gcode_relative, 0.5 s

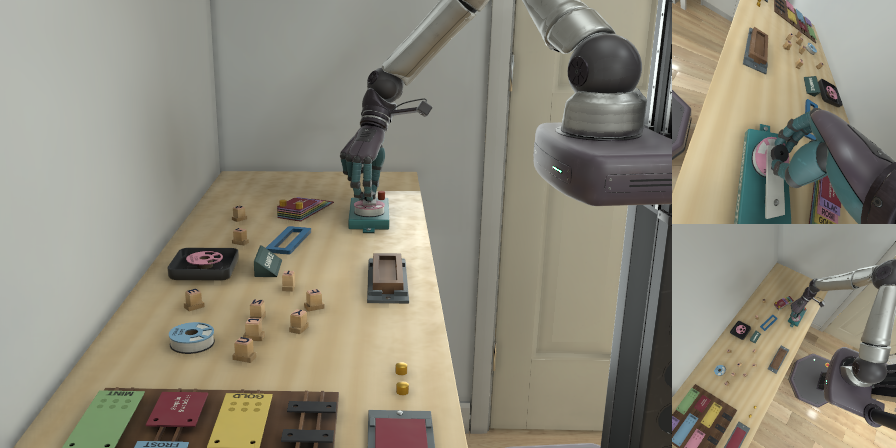R 423 -275 64, 0 0 -100, 51 86 0, 17, tips 15 30 124, 24 62 125, 5 61 124, -10 42 56, -22 41 51. Base. Camera 580 1262 516, -5 -95 -32, -100 6 -1

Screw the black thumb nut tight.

G91 G1 X-0.6 Y0.1 Z-0.4 A0.0 B0.3 C-58.1 S2.3
M100 (thumb) 0.0 0.9 0.3
M100 (index) 0.0 0.7 0.7
M100 (middle) 0.5 1.5 2.3
M100 (ring) -0.9 1.4 -0.5
